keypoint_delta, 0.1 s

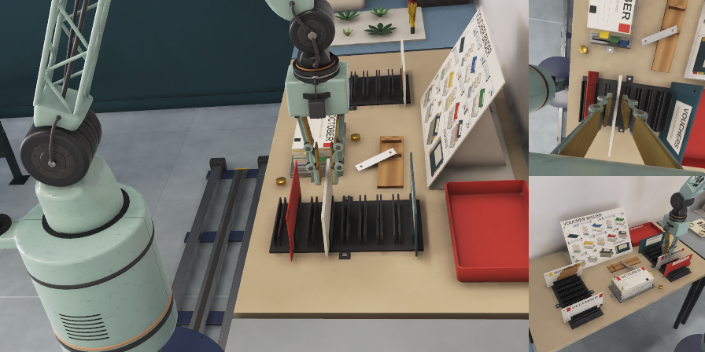R 23 824 1212, 0 100 2, 99 1 -13, 24. Camera 942, -8 56 83, 99 13 0

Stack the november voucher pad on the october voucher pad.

R500500502500499497500499497
